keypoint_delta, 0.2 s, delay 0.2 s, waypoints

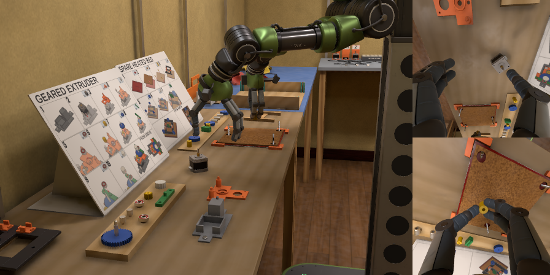R 156 371 1549, 0 100 -4, 19 -4 -98, 5, tips 0 -10 145, 12 13 146, -12 11 145. L 17 326 1164, 0 100 0, -92 0 39, 94, tips 0 56 146, 12 -54 147, -12 -55 147. Base. Camera 444, -1 28 96, 100 2 0

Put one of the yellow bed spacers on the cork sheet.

R573500510501500490499500499t500505498i500493497m500498500 L500500500496501501505501498t500500500i500500500m500500500 B500500500
